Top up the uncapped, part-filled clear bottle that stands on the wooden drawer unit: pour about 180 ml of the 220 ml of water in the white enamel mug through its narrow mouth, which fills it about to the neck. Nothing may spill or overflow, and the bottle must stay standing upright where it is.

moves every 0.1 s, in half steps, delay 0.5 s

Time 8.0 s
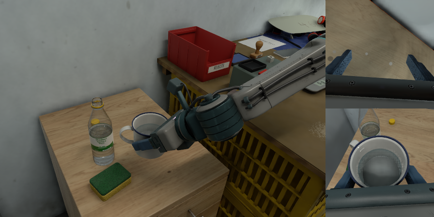C535 R492602366440564547561499579081e603529368 L558535129462589476416478549110e646529185

R430468506464512503500
R462474522461506506500
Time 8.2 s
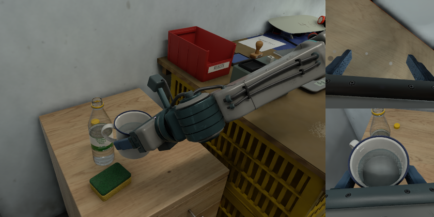C535 R483598362442564550565500576081e595530361 L559534129462589476416478549110e646529185

R488478534463502505500
R501480532467500507500
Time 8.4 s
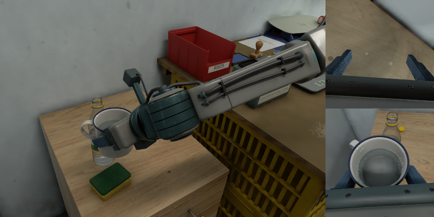C535 R472594359445565552569501572081e586529354 L558535129462589476416478549110e646529185

R506482525476500503500
R507486515485500502500
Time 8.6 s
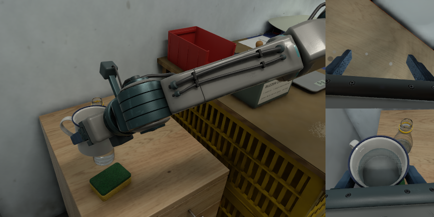C535 R463591357447569549573508568081e577525349 L558535129462589476416478549110e647529185

hold
R504492502497500502500
